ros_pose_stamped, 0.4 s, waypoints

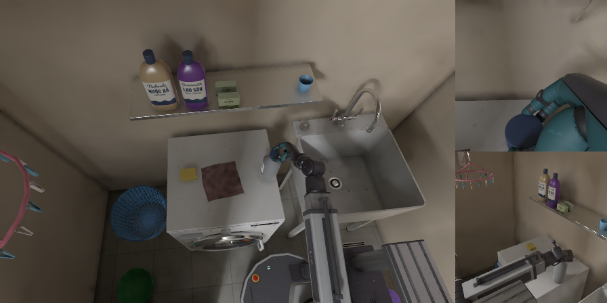R 90 -662 237, 59 -20 -78, -32 -95 1, 38, tips 19 19 121, 25 72 123, 6 71 122, -8 28 67, -17 30 58. Camera 350 -155 1243, -3 -48 -88, -99 10 -2
pose: {position: {x: 0.0900, y: -0.6617, z: 0.2366}, orientation: {x: 0.932, y: -0.149, z: 0.326, w: 0.058}}
gripper: {position: 0.0379}
thumb: {thumb_x: 0.0195, thumb_y: 0.0186, thumb_z: 0.1214}
index: {index_x: 0.0252, index_y: 0.0717, index_z: 0.1232}
middle: {middle_x: 0.0064, middle_y: 0.0713, middle_z: 0.1224}
ring: {ring_x: -0.0080, ring_y: 0.0281, ring_z: 0.0669}
little: {little_x: -0.0167, little_y: 0.0300, little_z: 0.0580}

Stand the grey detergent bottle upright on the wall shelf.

pose: {position: {x: 0.0920, y: -0.6597, z: 0.2243}, orientation: {x: 0.899, y: -0.292, z: 0.309, w: 0.106}}
gripper: {position: 0.0228}
thumb: {thumb_x: 0.0191, thumb_y: 0.0552, thumb_z: 0.1077}
index: {index_x: 0.0213, index_y: 0.0499, index_z: 0.1181}
middle: {middle_x: 0.0052, middle_y: 0.0514, middle_z: 0.1150}
ring: {ring_x: -0.0080, ring_y: 0.0284, ring_z: 0.0632}
little: {little_x: -0.0159, little_y: 0.0315, little_z: 0.0566}
